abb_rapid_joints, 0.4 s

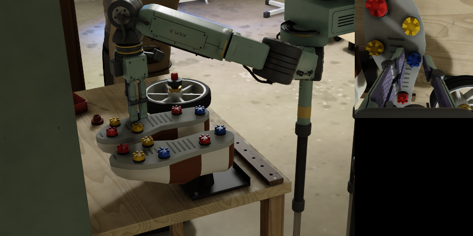R joints -48 109 74 80 73 108 142, 765 47 152, 0 0 -100, 1 -100 0, 31. Torso joints 591. Base. Camera 1219 1278 756, -38 -82 -44, -90 44 -5
MoveAbsJ [-48.0,108.8,73.7,80.4,73.2,108.4,141.8], vmax, fine, tool0;
g_MoveTo 31.2;
Set_torso [591.0];
Set_base [0.0,0.0,0.0];

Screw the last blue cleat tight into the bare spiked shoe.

MoveAbsJ [-49.1,113.0,78.4,80.5,68.5,104.4,92.7], vmax, fine, tool0;
